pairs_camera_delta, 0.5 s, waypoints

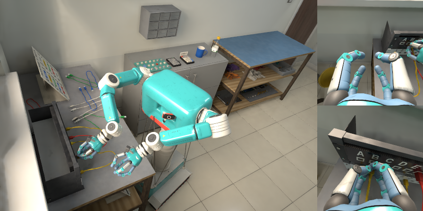R -390 251 1142, -78 62 -4, -27 -27 93, 5, tips 0 0 120, 6 0 123, 0 18 122, -11 0 121. L -189 289 1031, -81 59 -3, -58 -80 -15, 36, tips 0 25 123, 25 0 123, 0 -25 123, -25 0 123. Base. Camera 1164, 14 -74 -66

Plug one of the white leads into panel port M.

R: position x=-8 y=+2 z=-3 rotation rx=-0.1 ry=-0.1 rz=+0.1 grip=-5 thumb thumb_x=+0 thumb_y=+21 thumb_z=-18 index index_x=-35 index_y=+0 index_z=-34 middle middle_x=+0 middle_y=-37 middle_z=-28 ring ring_x=+31 ring_y=+0 ring_z=-27 | L: position x=+0 y=+0 z=+0 grip=+1 index index_x=+0 index_y=+0 index_z=+0 middle middle_x=+0 middle_y=+0 middle_z=+0 ring ring_x=+0 ring_y=+0 ring_z=+0 | base forward=+0 left=+0 turn_left=+0.0
